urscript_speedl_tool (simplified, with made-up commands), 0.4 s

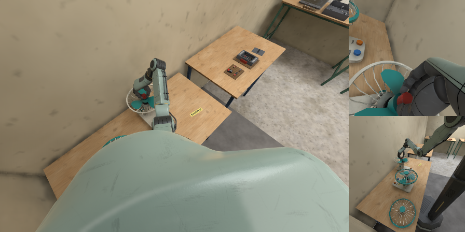R -211 740 543, 0 100 0, -100 0 -7, 22, tips 20 35 149, 30 74 150, 8 78 150, -14 51 68. Base. Camera 975, 0 89 46, 100 0 0

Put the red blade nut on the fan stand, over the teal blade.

speedl(in_tool([-0.001, 0.006, 0.002, 0.00, -0.01, 1.26]), a=5)
rq_move(239)
set_thumb([0.000, -0.009, 0.002])
set_index([0.001, 0.005, 0.001])
set_middle([0.001, 0.007, 0.002])
set_ring([0.000, 0.000, 0.000])
set_base([0.000, 0.000, 0.000])
